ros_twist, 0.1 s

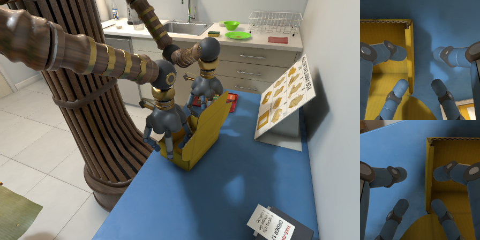R 552 -280 890, 0 0 -100, 86 50 0, 63, tips 0 -41 179, 42 0 179, 0 41 178, -41 0 179. L 616 -31 888, 1 1 -100, -50 87 0, 65, tips 0 42 179, 42 0 179, 0 -42 179, -42 0 179. Base. Camera 802 -721 1408, -33 71 -62, 92 39 -3

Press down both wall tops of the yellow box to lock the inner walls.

right_twist: {linear: {x: -0.005, y: -0.013, z: 0.003}, angular: {x: 0.00, y: 0.00, z: 0.00}}
right_gripper: {position: 0.064}
right_thumb: {thumb_x: 0.000, thumb_y: 0.000, thumb_z: 0.000}
right_index: {index_x: 0.000, index_y: 0.000, index_z: 0.000}
right_middle: {middle_x: 0.000, middle_y: 0.000, middle_z: 0.000}
right_ring: {ring_x: 0.000, ring_y: 0.000, ring_z: 0.000}
left_twist: {linear: {x: -0.009, y: 0.011, z: -0.003}, angular: {x: 0.00, y: 0.00, z: 0.00}}
left_gripper: {position: 0.064}
left_thumb: {thumb_x: 0.000, thumb_y: 0.000, thumb_z: 0.000}
left_index: {index_x: 0.000, index_y: 0.000, index_z: 0.000}
left_middle: {middle_x: 0.000, middle_y: 0.000, middle_z: 0.000}
left_ring: {ring_x: 0.000, ring_y: 0.000, ring_z: 0.000}
cmd_vel: {linear: {x: 0.000, y: 0.000}, angular: {z: 0.00}}
